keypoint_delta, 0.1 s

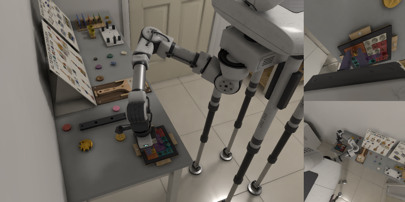R -1 865 603, 17 98 3, -18 0 98, 21. Base. Camera 904, 1 70 71, 100 -2 0

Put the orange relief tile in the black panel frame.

R500462501500501500500501500 B500500500
